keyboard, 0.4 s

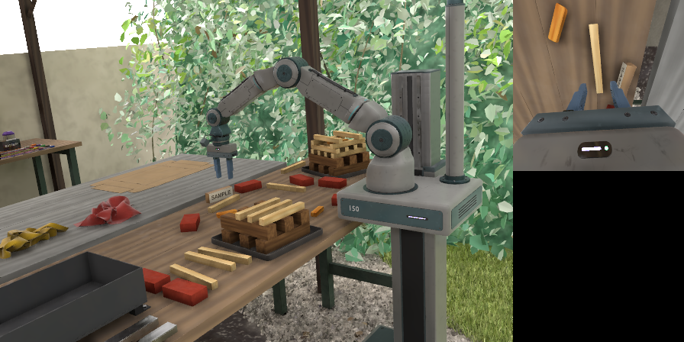R -163 470 1901, 0 100 1, -84 0 54, 44. Base. Camera 585, -2 24 97, 100 9 0

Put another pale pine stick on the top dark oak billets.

> a10 f64 s14
